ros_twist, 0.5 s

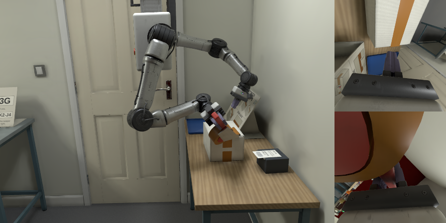R 278 -380 272, 29 -90 -32, 80 5 60, 22. L 445 5 240, -47 2 -88, -88 3 47, 0. Base. Camera -1 -1539 680, 4 96 -28, 100 -5 -4

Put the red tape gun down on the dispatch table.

right_twist: {linear: {x: -0.034, y: -0.116, z: -0.154}, angular: {x: 0.80, y: -0.04, z: -0.81}}
right_gripper: {position: 0.000}
left_twist: {linear: {x: 0.000, y: 0.000, z: 0.000}, angular: {x: 0.00, y: 0.00, z: 0.00}}
left_gripper: {position: 0.000}
cmd_vel: {linear: {x: 0.000, y: 0.000}, angular: {z: 0.000}}
